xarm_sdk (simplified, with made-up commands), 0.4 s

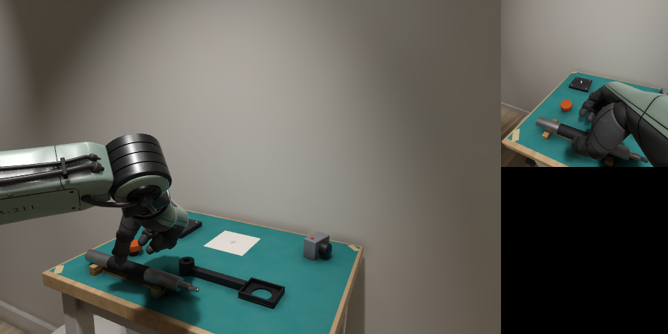R 451 -29 63, -1 50 -87, 100 1 0, 44, tips 20 24 148, 31 88 150, 8 88 150, -13 48 80. Camera 36 -457 347, 88 42 -22, 44 -90 3
arm.set_servo_cartesian([451.1, -29.3, 62.6, -179.9, -30.0, 90.7])
arm.set_gripper_position(328)
arm.move_thumb(19.6, 24.2, 148.4)
arm.move_index(30.7, 87.7, 149.8)
arm.move_middle(7.8, 87.7, 150.3)
arm.move_ring(-13.4, 48.3, 80.0)

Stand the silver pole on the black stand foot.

arm.set_servo_cartesian([452.3, -29.0, 34.5, -179.9, -30.0, 90.6])
arm.set_gripper_position(274)
arm.move_thumb(19.6, 28.2, 148.4)
arm.move_index(30.7, 84.7, 149.8)
arm.move_middle(7.8, 85.1, 149.2)
arm.move_ring(-13.4, 48.3, 78.5)
